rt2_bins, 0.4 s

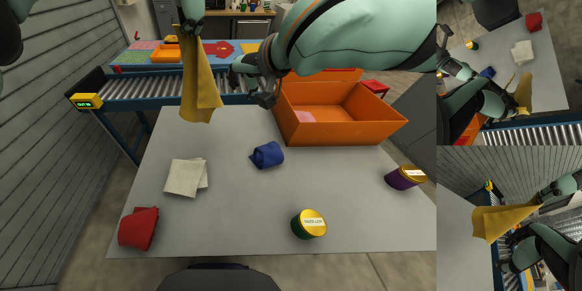R 551 -59 281, 39 -9 -92, 69 69 23, 34, tips 13 16 105, 18 63 105, 4 63 105. L 619 75 390, 68 35 -64, 48 44 76, 0, tips 11 -32 105, 18 -38 104, 3 -40 107. Base. Head 0 36. Camera 212 -1 474, 64 0 -77, 0 -100 0

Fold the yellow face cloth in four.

0 122 142 118 93 103 154 148 128 128 128 128 128 128 128 128 128 127 129 127 129 128 144 255 128 128 128 128 128 128 128 128 128 128 128 128 128 128
